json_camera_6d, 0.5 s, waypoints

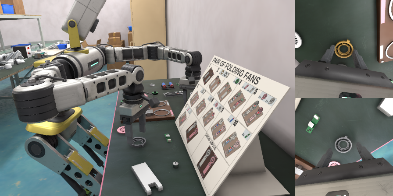R -37 123 769, 5 94 34, -44 32 -84, 76. L 210 25 1052, 5 94 33, -89 -11 45, 56. Base. Camera 1155, -5 -94 -33
{"right": {"position": [-0.037, 0.123, 0.769], "rotation": [0.895, 0.105, -0.433, -0.442, 0.323, -0.837], "gripper": 0.076}, "left": {"position": [0.210, 0.025, 1.052], "rotation": [-0.460, 0.316, -0.830, -0.886, -0.109, 0.450], "gripper": 0.056}, "base": [0.000, 0.000, 0.000]}

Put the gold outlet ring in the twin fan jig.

{"right": {"position": [-0.037, 0.123, 0.769], "rotation": [0.895, 0.105, -0.433, -0.442, 0.323, -0.837], "gripper": 0.076}, "left": {"position": [0.149, -0.006, 1.008], "rotation": [-0.728, 0.262, -0.634, -0.684, -0.205, 0.701], "gripper": 0.050}, "base": [0.000, 0.000, 0.000]}
